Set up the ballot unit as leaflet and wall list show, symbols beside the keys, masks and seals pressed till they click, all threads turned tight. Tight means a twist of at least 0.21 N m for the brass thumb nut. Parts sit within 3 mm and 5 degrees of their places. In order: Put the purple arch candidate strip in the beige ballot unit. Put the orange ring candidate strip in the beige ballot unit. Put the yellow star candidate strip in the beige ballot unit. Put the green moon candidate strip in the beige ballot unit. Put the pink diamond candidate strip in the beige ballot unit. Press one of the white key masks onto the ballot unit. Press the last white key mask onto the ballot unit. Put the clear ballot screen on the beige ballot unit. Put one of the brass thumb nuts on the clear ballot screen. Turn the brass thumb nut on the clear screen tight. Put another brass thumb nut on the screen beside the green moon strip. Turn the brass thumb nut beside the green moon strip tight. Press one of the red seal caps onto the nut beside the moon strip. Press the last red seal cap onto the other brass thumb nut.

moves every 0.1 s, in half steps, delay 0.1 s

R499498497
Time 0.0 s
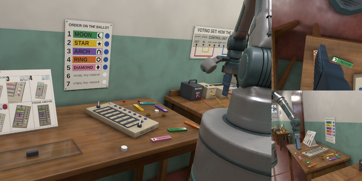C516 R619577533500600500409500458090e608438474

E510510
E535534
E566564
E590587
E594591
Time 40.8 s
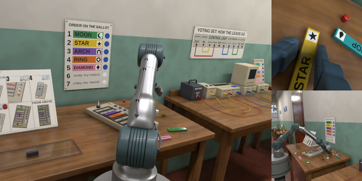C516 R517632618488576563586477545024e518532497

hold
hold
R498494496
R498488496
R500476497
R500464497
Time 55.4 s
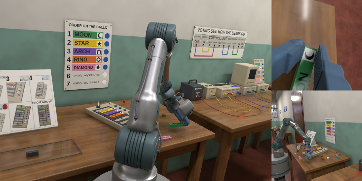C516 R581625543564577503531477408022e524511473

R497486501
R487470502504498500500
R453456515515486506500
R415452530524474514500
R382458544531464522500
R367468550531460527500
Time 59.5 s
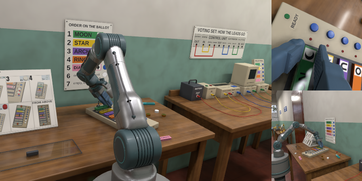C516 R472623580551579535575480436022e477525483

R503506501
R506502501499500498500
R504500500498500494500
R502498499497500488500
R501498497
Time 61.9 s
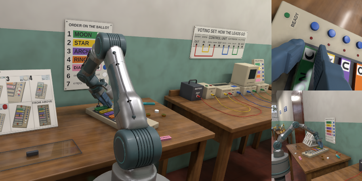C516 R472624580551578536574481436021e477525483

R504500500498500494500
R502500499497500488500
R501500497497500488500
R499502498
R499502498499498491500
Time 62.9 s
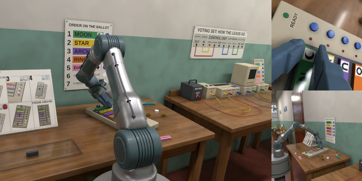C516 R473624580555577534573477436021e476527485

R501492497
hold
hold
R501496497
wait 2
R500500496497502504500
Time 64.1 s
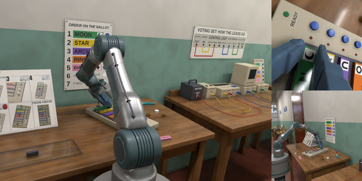C516 R472624580554578532572476435021e476527485

R509502499499500494500
R505502497500500493500
hold
R502502496500500493500
hold
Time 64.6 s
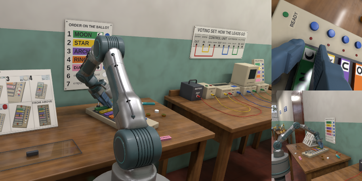C516 R473624580555577532572475435021e475528485

hold
R502500496
R502498496
R502494496
R502492496
R502492496
hold
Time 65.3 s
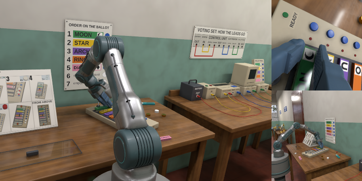C516 R473624580557576531571474435021e475528485

hold
R500496496503500501500
R499496494504502502500
R499500494
R500502496501500502500
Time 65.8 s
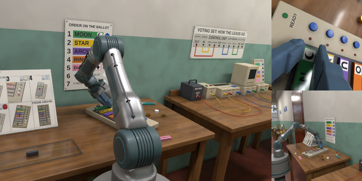C516 R472623580556576532571476434021e475528485

R505504497
R511504498501498497500
R511502498501498494500
R507502496500500493500
R504502495499500491500
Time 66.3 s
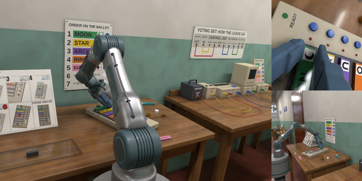C516 R473624580556576534571477434021e475527485

R502504496499500491500
hold
R502504496
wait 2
R502500496
R502496496
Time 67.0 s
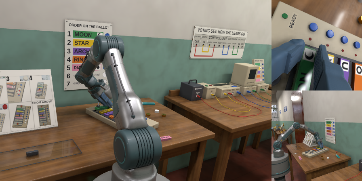C516 R473624580557575533571476434021e475528485

R502494496
R502490496
hold
hold
hold
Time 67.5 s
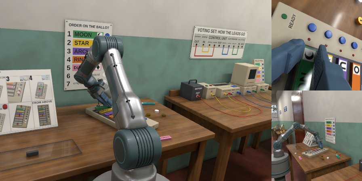C516 R473623580559574533570474434021e474528485

hold
R499498498500500504500
R496498498501502509500
R496500498
R499504498
R506506498498500501500
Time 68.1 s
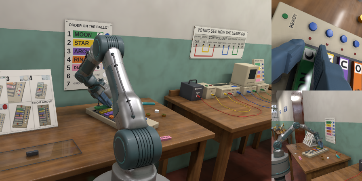C516 R472623580556576533571477433021e475527485

R512502500
R510500501500500496500
R508500497500500493500
R502500496500502493500
R501500497500500493500
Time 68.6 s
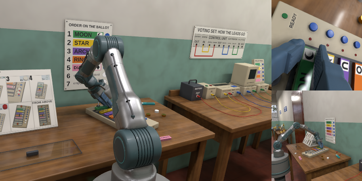C516 R473624580557575533571476434021e475528485

hold
R502502496499500494500
R502502496
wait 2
R502500496
R502496496
R502494496
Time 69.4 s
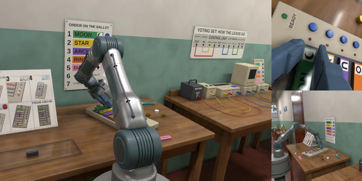C516 R473624580558575533570475433021e474528485

R503492498
R503492498
hold
hold
hold
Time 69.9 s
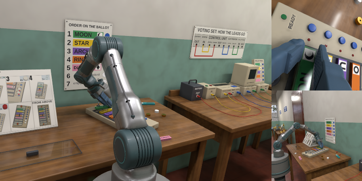C516 R473623580559574532570473434021e474529485

R499498498502500503500
R500498496505500509500
R500496496507500512500
R500496496508500514500
R501502497507500510500
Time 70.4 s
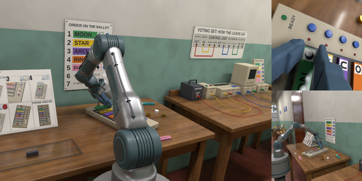C516 R473623579554576536571481432021e476526483

R502504499
R504504499500500500500
hold
R504498499500500497500
R503498498
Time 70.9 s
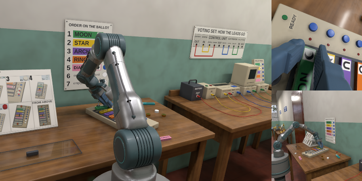C516 R473624580553577537572483432021e476525483

R503498498500500497500
hold
hold
R503498498502502499500
R503498498500502497510
R503498498500502497507
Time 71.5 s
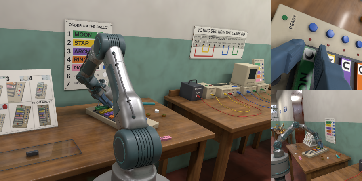C516 R473624580554576537571483432021e476525483

hold
hold
hold
hold
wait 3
R500494497
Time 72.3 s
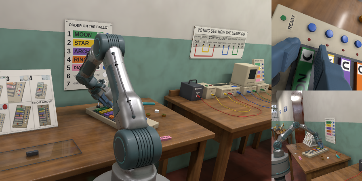C516 R473624580555575537571482432029e476526484

R500490497
R500482497
R502472496501500502508
R519456482505498507500
R539446465506494513500
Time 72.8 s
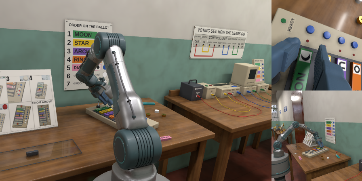C516 R474619579554575538571484432036e478522480

R559454445509488523500
R570474434510484530500
R581490421511488534500
R589496416509494534500
R596500409507502528500
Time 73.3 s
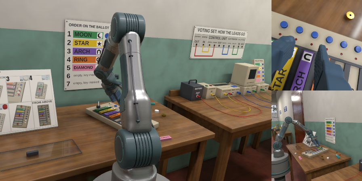C516 R490613564532581549578506438037e493506463

R597504407504508520500
R598506406501514513500
R600508408499518507500
R601510406494522500500
R604512404491524495500
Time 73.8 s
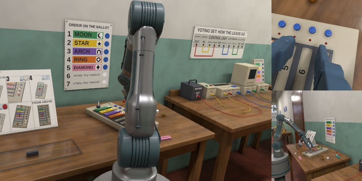C516 R517615539526584548570519431037e508496439

R603516403484528485500
R605518404477532475500
R602526406467532467500
R595530412462530464500
R571536432466524472500
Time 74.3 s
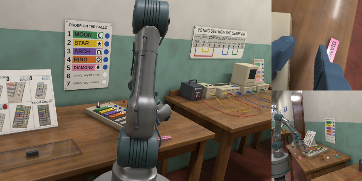C516 R542621515551583522552490415036e510496439

R543536457477516484500
R521530478487508493500
R507520490
R501510498
hold
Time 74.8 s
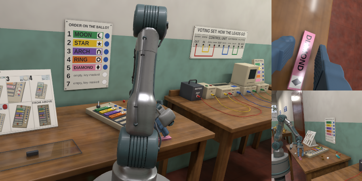C516 R548628510558581509544478413037e511498448

hold
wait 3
R497498498
hold
hold
hold
